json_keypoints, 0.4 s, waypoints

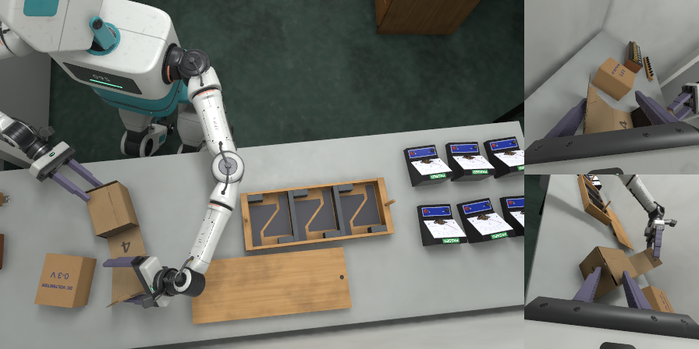R 441 2 94, 36 85 -37, 80 -9 59, 51. L 666 187 135, 22 -83 -51, -67 -51 54, 110. Base. Camera 539 563 1227, -24 -6 -97, -26 97 0
{"right": {"points": [397.3, -100.7, 138.1, 412.6, 4.8, 72.8, 469.3, -1.2, 114.4]}, "left": {"points": [639.6, 286.9, 196.6, 621.7, 154.1, 170.0, 709.4, 220.4, 99.8]}, "base": [0.0, 0.0, 0.000]}

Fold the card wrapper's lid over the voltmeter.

{"right": {"points": [398.3, -100.0, 133.8, 413.0, 4.7, 67.2, 469.7, -0.9, 107.3]}, "left": {"points": [613.0, 253.7, 267.9, 588.1, 120.5, 250.5, 668.0, 180.4, 166.6]}, "base": [0.1, 0.0, 0.000]}
